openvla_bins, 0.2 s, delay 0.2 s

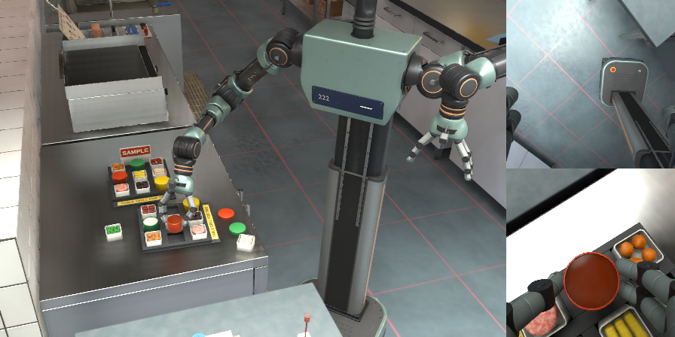R -249 165 1819, -16 99 3, -96 -17 22, 44, tips 0 -31 146, 12 30 146, -12 31 146. L 481 -9 1465, -2 84 55, -88 -27 39, 126, tips 0 75 145, 12 -74 147, -12 -74 147. Base. Camera 1226, 2 -84 -55

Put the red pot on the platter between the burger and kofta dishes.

128 130 129 128 128 128 60 128 128 128 128 128 128 128 128 128 128 128 128 128 128 128 255 128 128 128 128 128 128 128 128 128 128 128 128
